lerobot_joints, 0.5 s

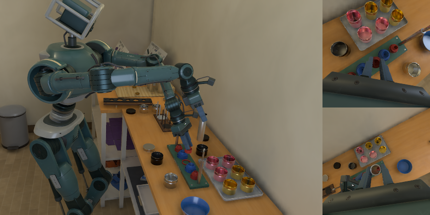R joints 110 23 -104 65 -85 65 -152, 669 -124 325, 49 13 -87, 26 -96 1, 27. L joints 93 5 -115 68 74 -50 59, 621 -16 112, 49 -12 -87, -26 -97 -1, 20. Torso joints 438. Base. Camera 715 -1199 830, -18 89 -41, 97 24 9
{"right_j1.pos": 109.9, "right_j2.pos": 22.6, "right_j3.pos": -104.5, "right_j4.pos": 65.0, "right_j5.pos": -84.7, "right_j6.pos": 65.1, "right_j7.pos": -152.1, "right_grip.pos": 24, "left_j1.pos": 92.6, "left_j2.pos": 5.5, "left_j3.pos": -114.9, "left_j4.pos": 68.0, "left_j5.pos": 74.2, "left_j6.pos": -50.0, "left_j7.pos": 59.1, "left_grip.pos": 18, "t1.pos": 438.3, "forward.pos": 0.0, "left.pos": 0.0, "turn_left.pos": 0.0}

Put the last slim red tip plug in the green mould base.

{"right_j1.pos": 109.8, "right_j2.pos": 22.6, "right_j3.pos": -104.5, "right_j4.pos": 65.1, "right_j5.pos": -84.7, "right_j6.pos": 65.0, "right_j7.pos": -152.1, "right_grip.pos": 0, "left_j1.pos": 87.7, "left_j2.pos": 4.1, "left_j3.pos": -116.3, "left_j4.pos": 65.2, "left_j5.pos": 69.6, "left_j6.pos": -46.9, "left_j7.pos": 61.4, "left_grip.pos": 0, "t1.pos": 438.4, "forward.pos": 0.0, "left.pos": 0.0, "turn_left.pos": 0.0}
